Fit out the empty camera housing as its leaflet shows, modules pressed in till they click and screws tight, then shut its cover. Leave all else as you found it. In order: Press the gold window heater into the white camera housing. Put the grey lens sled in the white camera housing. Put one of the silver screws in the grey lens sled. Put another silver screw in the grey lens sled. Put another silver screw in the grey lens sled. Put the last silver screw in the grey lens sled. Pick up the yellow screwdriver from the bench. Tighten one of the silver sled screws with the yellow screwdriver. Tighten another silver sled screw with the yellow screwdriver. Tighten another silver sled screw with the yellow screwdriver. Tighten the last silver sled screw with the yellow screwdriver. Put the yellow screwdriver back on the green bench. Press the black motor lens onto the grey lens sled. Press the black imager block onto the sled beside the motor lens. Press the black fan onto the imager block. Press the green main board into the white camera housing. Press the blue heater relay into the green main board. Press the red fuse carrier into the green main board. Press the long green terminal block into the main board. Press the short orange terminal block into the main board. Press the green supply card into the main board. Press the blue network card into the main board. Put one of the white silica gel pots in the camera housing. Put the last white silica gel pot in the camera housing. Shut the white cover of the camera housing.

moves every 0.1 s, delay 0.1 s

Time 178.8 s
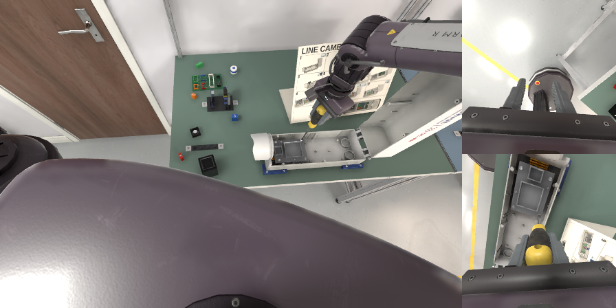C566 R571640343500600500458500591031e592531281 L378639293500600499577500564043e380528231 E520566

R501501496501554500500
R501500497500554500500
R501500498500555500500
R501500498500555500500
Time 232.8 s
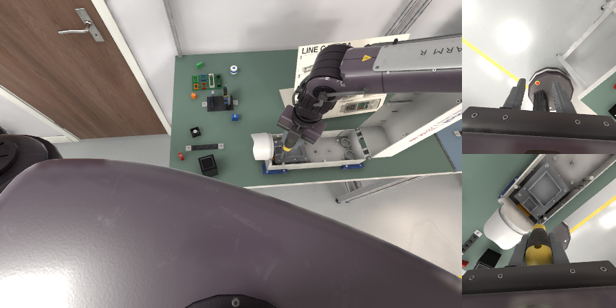C566 R546640320500600500589500453031e591525280 L378639293500600499577500564043e381528231 E520566

R503499499500445500500e502503500
R502499499500446500500e501501500
R502499499500446500500e498500501
R501499500500445500500e502503500
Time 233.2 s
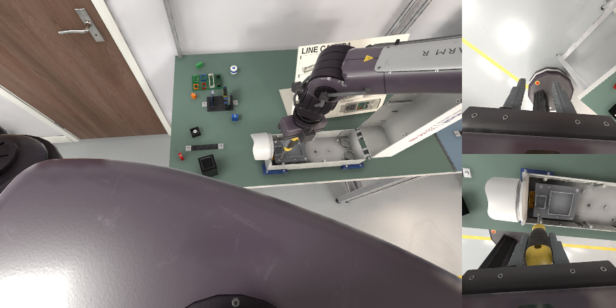C566 R547640320500600500594500535031e592526280 L378639293500600499577500564043e380528231 E520566

R501499500500445501500
R502500500500445501500e498500501
R501499500500445500500e499501501
R501500500500449500500e498502502
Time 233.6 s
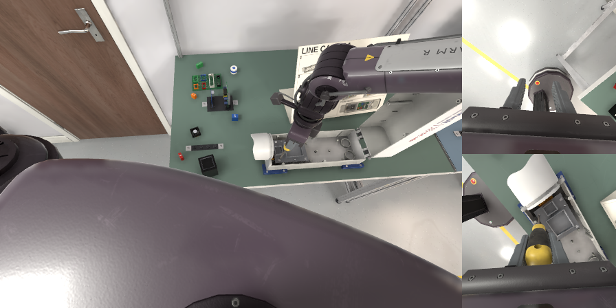C566 R547640320500600500535500594031e592526279 L378639293500600499577500564043e380528231 E520566

R501503500500469500500
R500506498500494500500
R500504498500522500500
R501502497500545500500
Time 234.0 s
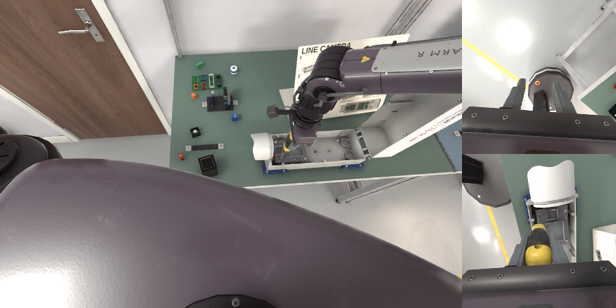C566 R547641321501600500505500600031e591527280 L378639293500600499577500564043e380528232 E520566

R501502497501554501500
R501502497501556501500
R500502498500557500500
R499502498500556500500
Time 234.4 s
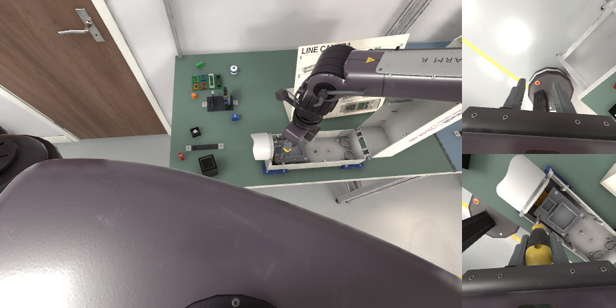C566 R547641320500600500576500565031e596533279 L378639293500600499577500564043e380528232 E520566

R499502498501556500500e504513499
R499502498501556500500e501507500
R499502499501556500500
R500502499500556500500
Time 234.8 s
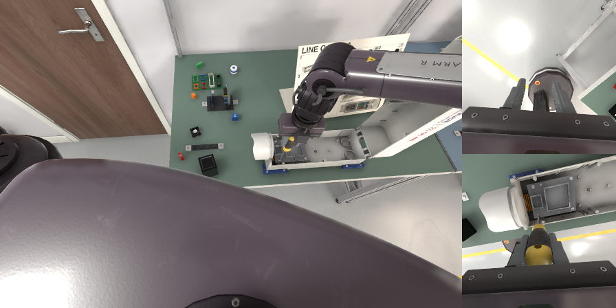C566 R546641320500600500599500486031e598538279 L378639293500600499577500564043e381528232 E520566

R500502499500556500500
R500502499501557500500e503510499
R500502500501557500500e499503501
R500502500500556500500e497503502
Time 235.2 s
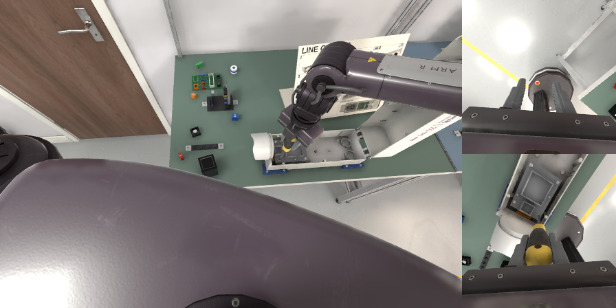C566 R546641320500600500553500415031e599543278 L378639293500600499577500564043e381528232 E520566

R500502500500556500500e497500502 Le499499503
R501502500500556500500
R501502500500556500500e498501501
R501502500500556500500e497498502
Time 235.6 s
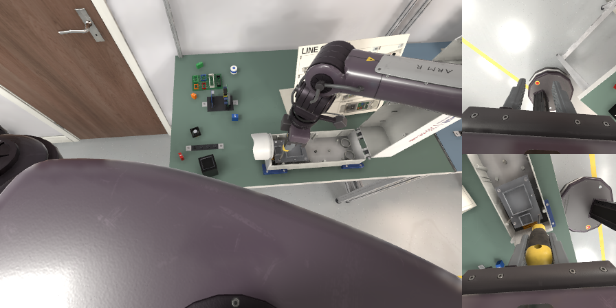C566 R546641321500600500471500404031e599545278 L378639293500600499577500564043e380528232 E520566

R501502500500556500500e497499502
R502502499500556500500e500504500
R502502499500556500500e500503500
R502502499500553500500e499500501
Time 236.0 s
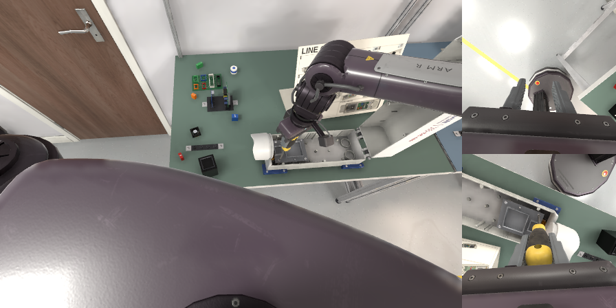C566 R546641322500600500409500459031e599544279 L378639293500600499577500564043e380528232 E520566

R502502499500533500500 Le499502501
R501502498
hold
hold
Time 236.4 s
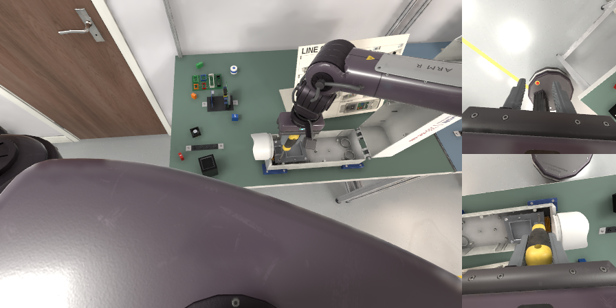C566 R546641322500600500400500497031e599545279 L378639293500600499577500564043e380528232 E520566

R501498498500498500500
R500495498500491500500
R500495498500473500500
R499497498500455500500e495487503
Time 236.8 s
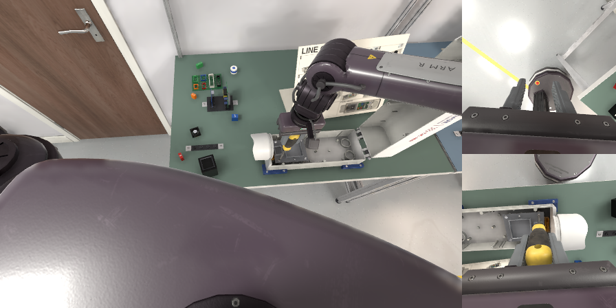C566 R546640321500600500401500485031e599544278 L378639293500600499577500564043e380528231 E520566

R499498497500447500500
R499499498500445501500e493485503
R500500497500446501500
R500499497501446500500
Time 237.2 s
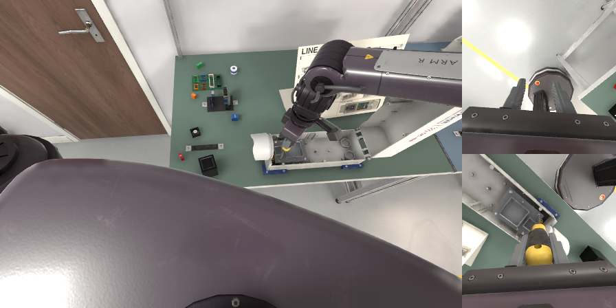C566 R546640321500600500443500418031e597538279 L378640293500600499577500564043e380528232 E520566

R501499497501445500500e492484502
R501499497500445500500
R501498497500446500500
R501499497500446500500e490485502
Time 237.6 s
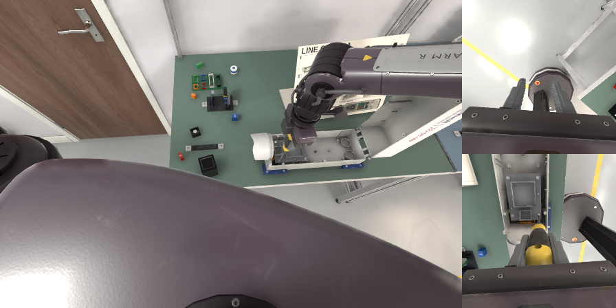C566 R545640320500600500524500403031e594531280 L378639293500600499577500564043e380528231 E520566

R502499498500446500500
R502499498500445500500e495494501
R502499498500445501500e499499500
R503500498500446501500e500499500
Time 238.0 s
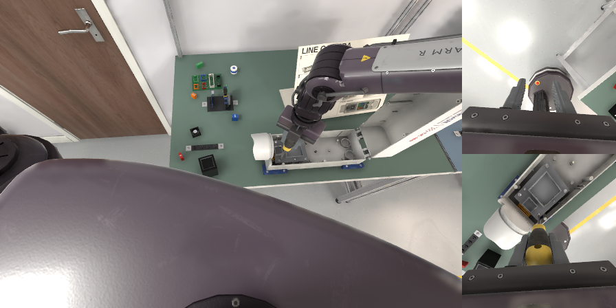C566 R546640320500600499589499454031e591526280 L378639293500600499577500564043e381528231 E520566

R503499499501445500500e501501500
R502499499501445500500e501502500
R502499499500446500500e500501500
R502499500500446500500e500501500
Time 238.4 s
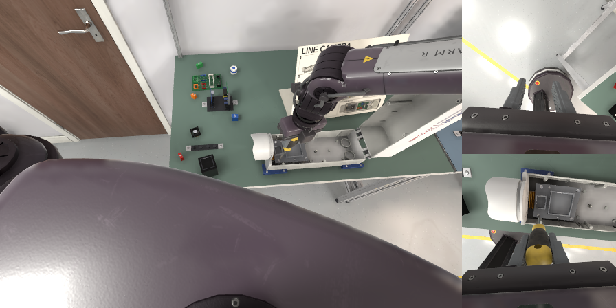C566 R547640320500600500593500536031e592526280 L378639293500600499577500564043e380528231 E520566

R502499500500445500500e498499501
R501499500500445500500e499500501
R501499500500445500500e500502501
R501500500500449500500e499502501
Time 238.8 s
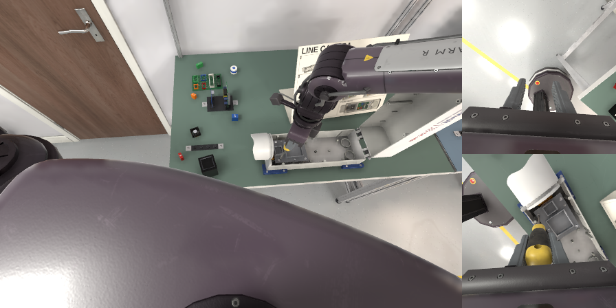C566 R547640320500600500535500594031e592526280 L378639293500600499577500564043e380528231 E520566

R501503500500469501500
R500506499500494500500
R500504498500522500500
R501502497500545500500
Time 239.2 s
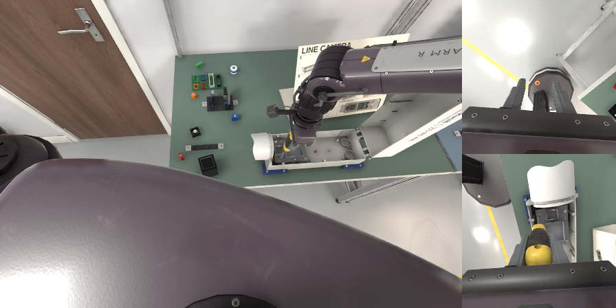C566 R547641321501600500505500600031e591527280 L378639293500600499577500564043e381528231 E520566

R501502497501554501500
R500502497501556501500
R500502498500557500500
R500502498500557500500
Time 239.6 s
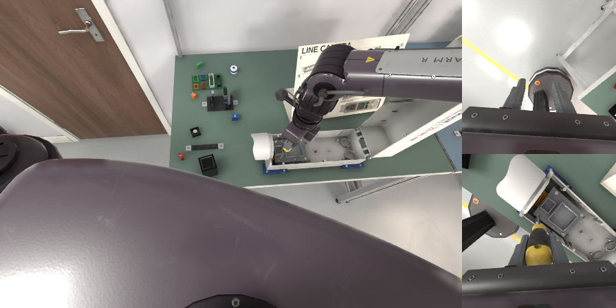C566 R547641320500600500576500565031e596533279 L378639293500600499577500564043e380528232 E520566

R500502498501556500500e504511499
R499502498501556500500
R499502499501556500500e502511500
R500502499500556500500
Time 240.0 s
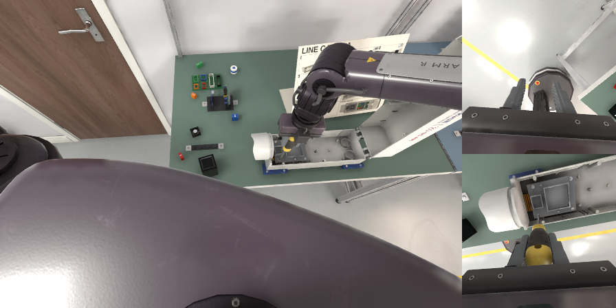C566 R546641320500600500599500486031e598539279 L378639293500600499577500564043e381528232 E520566

R500502499500557500500
R500502499501557500500e502511499
R500502500500556500500e499504501
R500502500500556500500e497502502
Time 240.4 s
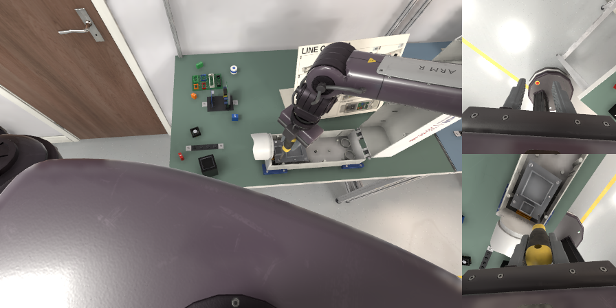C566 R546641320500600500554500416031e599544278 L378639293500600499577500564043e380528232 E520566

R500502500500557499500e497500502 Le499499501
R500502500500556500500e496500502
R501502500500556500500e499500501
R501502500500556500500
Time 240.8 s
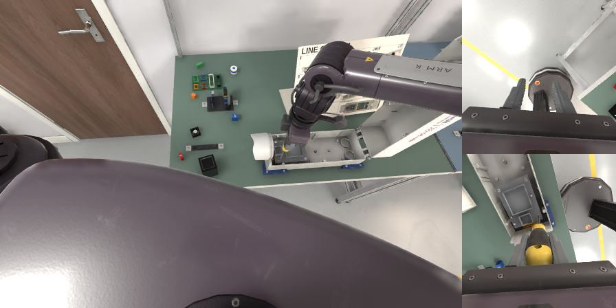C566 R546642321500600500472500404031e599544279 L378640293500600499577500564043e380528232 E520566

R502502499500556500500e500502500
R502502499500556500500e498499501
R502502499500557500500e498499501
R502502499500553500500
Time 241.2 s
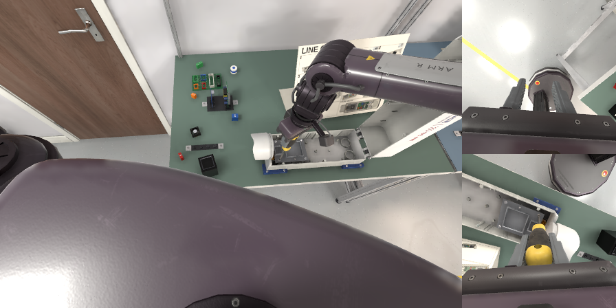C566 R546641322500600500409500459031e599544279 L378639293500600499577500564043e380528232 E520566

R501502499500532500500e501505500
R501502498500511500500
hold
hold
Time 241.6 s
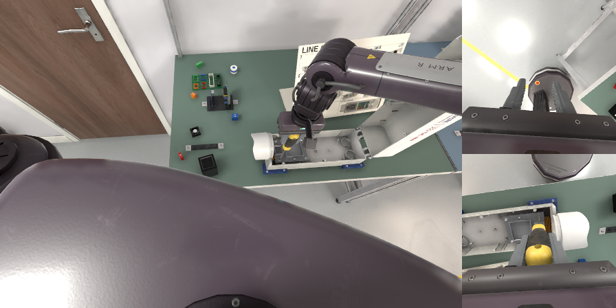C566 R546641322500600500400500497031e599544279 L378639293500600499577500564043e381528231 E520566

R500498498500498500500
R500495498500491500500
R500495498500473500500
R499497497500455501500e496486502
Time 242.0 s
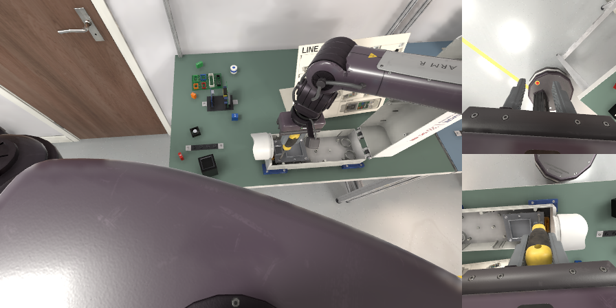C566 R546640321500600500401500485031e599543278 L378639293500600499577500564043e380528231 E520566

R499498497500447500500
R499499497501445500500
R500500497500445500500e495487502
R501499498500446500500
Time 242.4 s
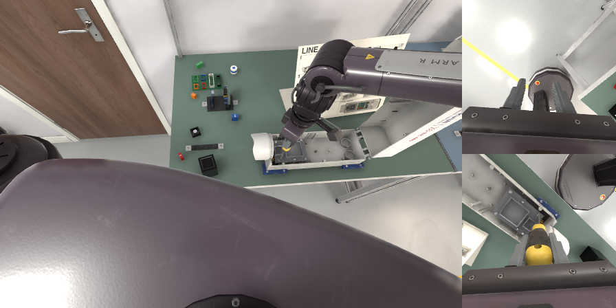C566 R545640321500600500443500418031e597538279 L378639293500600499577500564043e381528231 E520566

R501499498500446500500e493485502
R501499497500445500500
R501499496500445500500e491484502
R501499497500446501500e491483501
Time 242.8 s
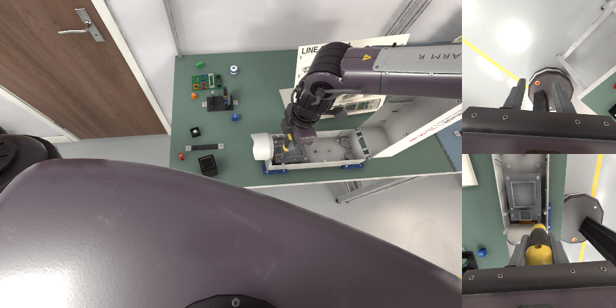C566 R545640320500600500524500403031e594532280 L378639293500600499577500564043e380528231 E520566

R502499498500446501500
R502499498500445500500e497493500
R502499498501445500500
R503500498500446500500e499498500
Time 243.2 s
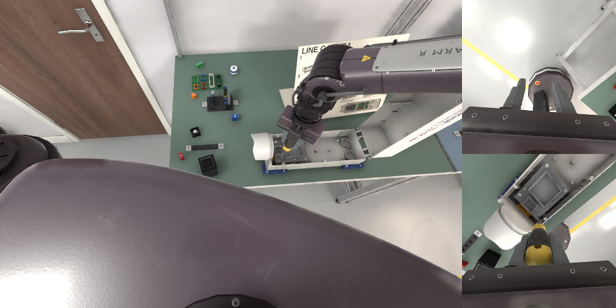C566 R546640320500600500589500454031e592526280 L378639293500600499577500564043e381528231 E520566

R503499499500446500500e502504500
R502499499500445501500e501501500
R502499499500445501500e501501500
R502499500501445500500e501503500
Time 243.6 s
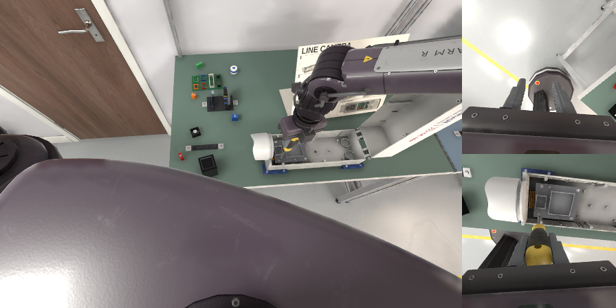C566 R547640320500600499593500536031e592526280 L378639293500600499577500564043e380528231 E520566

R501499500501446500500e498500501
R501499500500446500500e499501501
R501499500500445500500e497500502
R501500500500449500500e499501501
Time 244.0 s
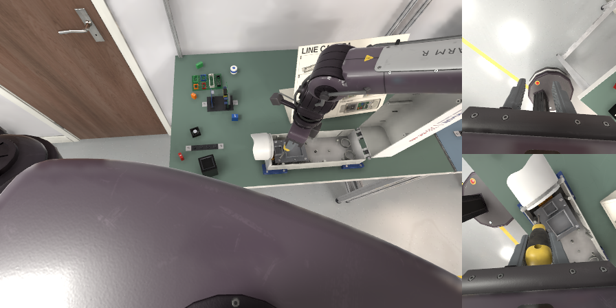C566 R547640321500600500535500594031e592526280 L378639293500600499577500564043e380528231 E520566

R501503500500469500500
R501506499500494500500
R500504498500522500500
R500502497501545500500
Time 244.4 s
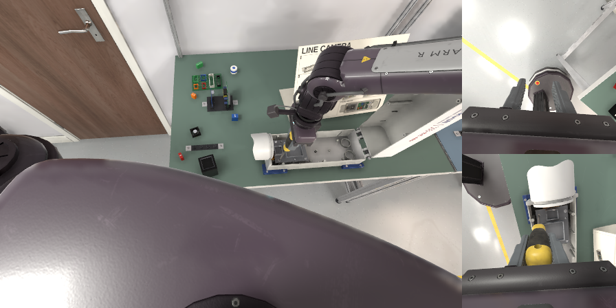C566 R547641321500600499505501600031e592527280 L378639293500600499577500564043e380528231 E520566

R501502497501554500500
R501502497500556501500
R500502498500557501500
R499502498501556500500
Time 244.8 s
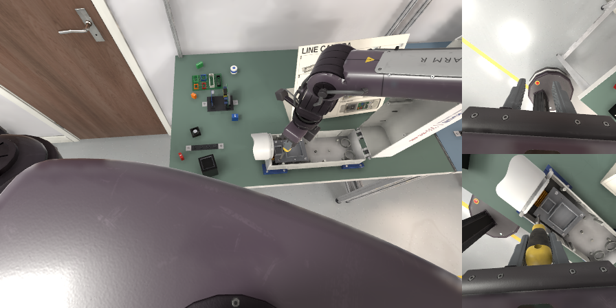C566 R547641320500600499576500565031e596534279 L378639293500600499577500564043e380528232 E520566

R499502498501556500500e504512499
R500502498501556500500
R499502499500556500500e502512500
R500502499500556500500
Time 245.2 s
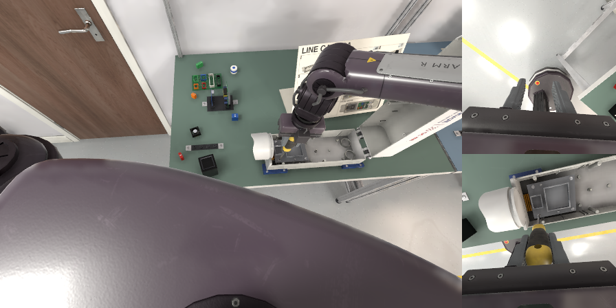C566 R546641320500600500599500486031e598539279 L378639293500600499577500564043e381528232 E520566

R499502499501557500500
R500502499501557500500
R500502500500556500500e500510500
R500502500500556500500e497498502
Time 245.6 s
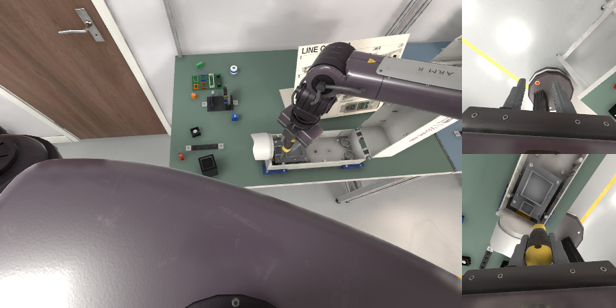C566 R546641320500600500554500416031e600545278 L378639293500600499577500564043e380528232 E520566

R500502500500556500500e496491503
R500502500500556500500e497498502
R501502500500557500500e498501501
R501502500500557500500e499504501 Le500500501
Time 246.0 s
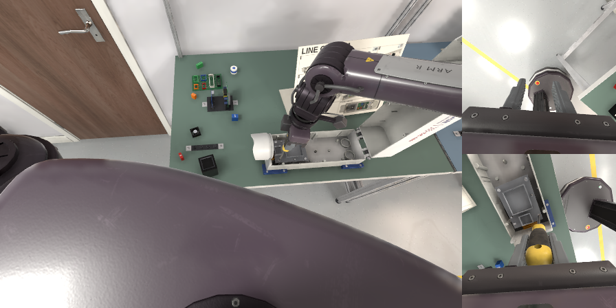C566 R546642321500600500471500404031e599544279 L378640293500600499577500564043e380528232 E520566

R501502500500556500500e499502501
R502502499500556500500e500501501
R502502499500556500500e499499501 Le499500501
R502502499500552500500
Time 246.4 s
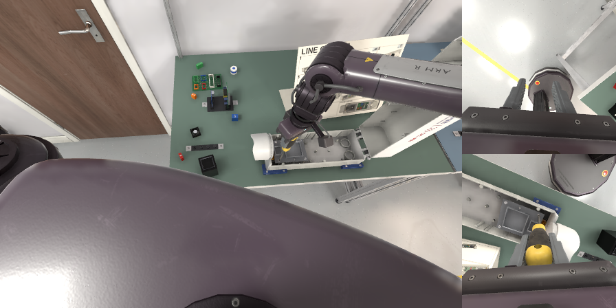C566 R546643322500600500409500459031e599545279 L378640293500600499577500564043e380528232 E520566

R501502498500532500500e501503500
R501502498500512500500
hold
hold
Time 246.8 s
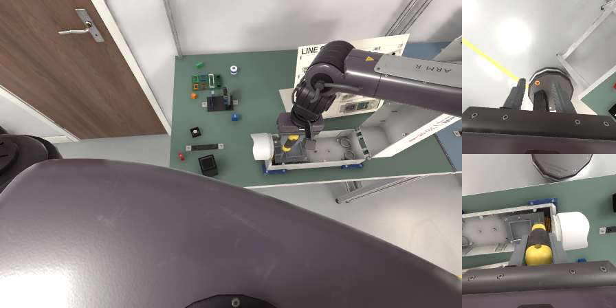C566 R546642322500600500400500497031e599545279 L378640293500600499577500564043e380528232 E520566

R500498498500497500500
R500495498500491500500
R500495498500473501500
R500497497500455501500
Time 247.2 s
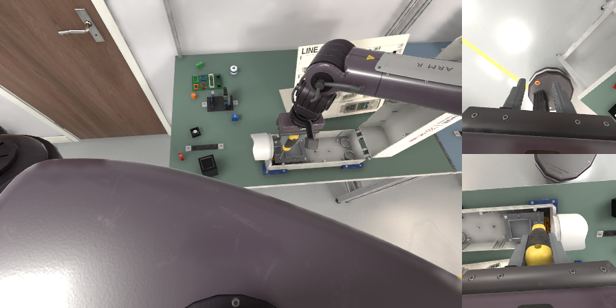C566 R546641322500600500401500485031e599544278 L378639293500600499577500564043e380528231 E520566

R499498497500447500500e494485503
R499499498501445500500
R499499498501445500500
R500499497500445500500e492485503
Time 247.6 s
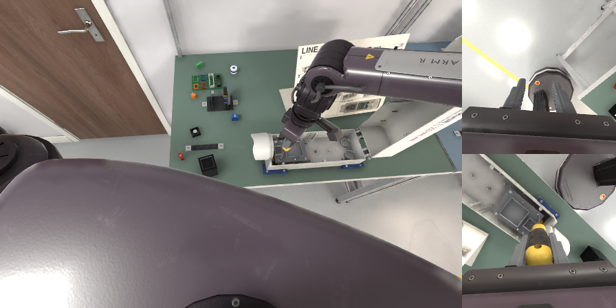C566 R545640321500600500443500418031e597538279 L378639293500600499577500564043e380528231 E520566

R501499497500445500500
R501499497500446500500
R501499497500446500500e491485502
R502499497500445500500
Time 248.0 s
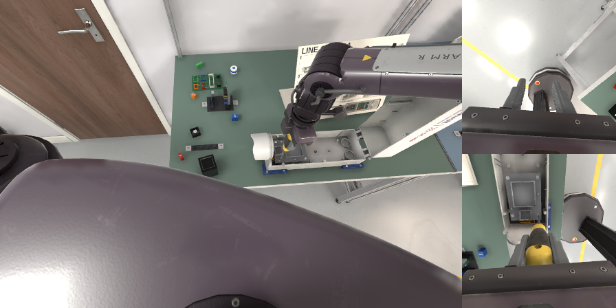C566 R545640320500600500524499403031e594532280 L378639293500600499577500564043e380528231 E520566

R502499497500445500500
R502499497500446501500e496492500
R503499498500446501500e498495500
R503499499501446500500e500499500
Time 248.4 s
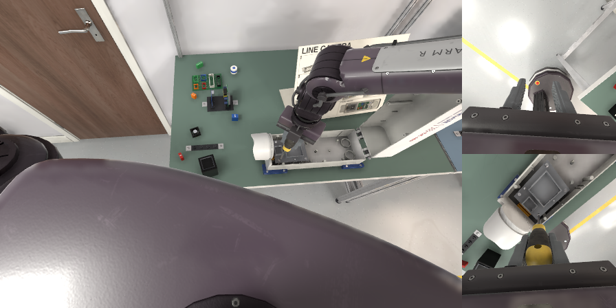C566 R546640320500600499589500454031e592526280 L378639293500600499577500564043e381528231 E520566

R502499499501445500500e502503500
R502500499500445500500
R502500500500445500500e499501501
R502499500500446500500e501502500
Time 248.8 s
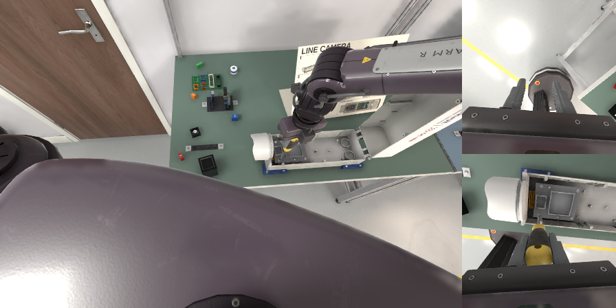C566 R547641320500600500593500536031e591526280 L378639293500600499577500564043e380528232 E520566

R502499499500446500500e499500500
R501499500500445500500e501502500
R501499500500445500500e499501501
R501500500500449500500e500502501
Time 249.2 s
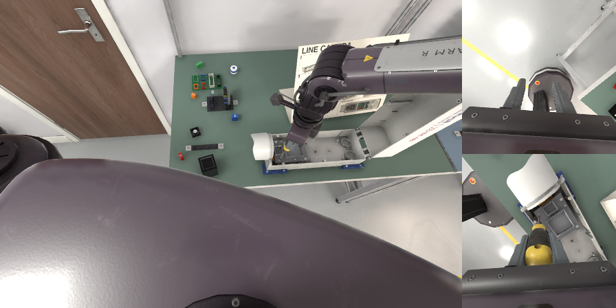C566 R547640321500600500535500594031e592526280 L378639293500600499577500564043e380528231 E520566

R500503500500469500500
R500506499500494500500
R501505498500521500500
R501503498500542500500
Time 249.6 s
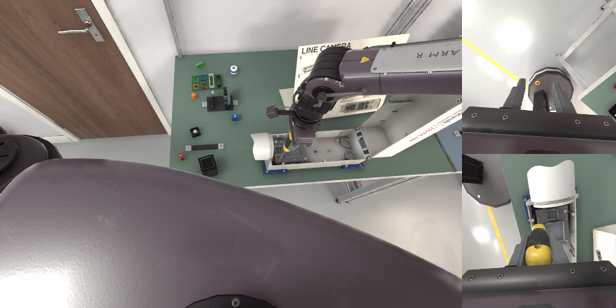C566 R547642321501600500504500600031e592527280 L378639293500600499577500564043e380528232 E520566

R501503497501550501500
R501503497501552501500
R500503498500552501500
R500503498500552500500
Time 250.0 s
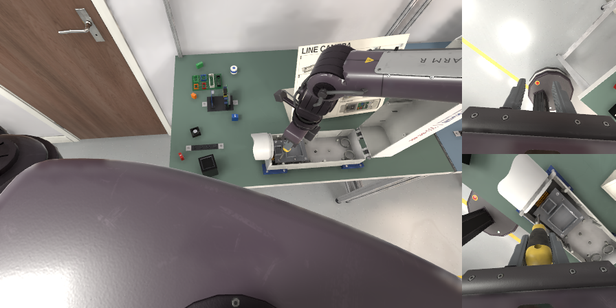C566 R547642320500600499572500570031e596534280 L378639293500600499577500564043e380528232 E520566

R499503497501553500500e504513499
R499503498501553500500e502510500
R499503498500552500500
R500503499500552500500e504512499
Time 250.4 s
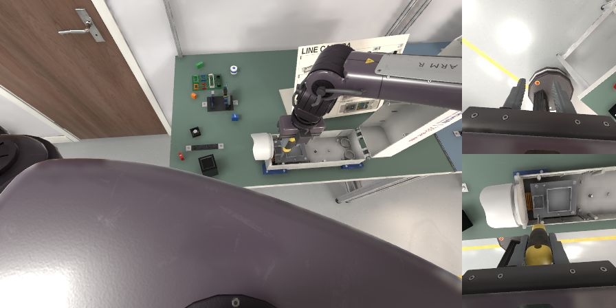C566 R546642320500600500600500498031e598539279 L378640293500600499577500564043e380528232 E520566

R500503499501553500500
R500503499501553500500
R500503499500552500500
R500503500500552500500e500510500
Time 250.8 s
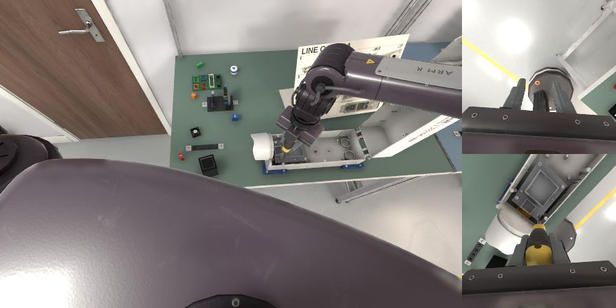C566 R546642320500600500568500427031e599545278 L378640293500600499577500564043e380528232 E520566

R500503500500553500500e498501502
R500503500500553500500
R501503500501553500500e498500501 Le499501501
R501503499501553500500
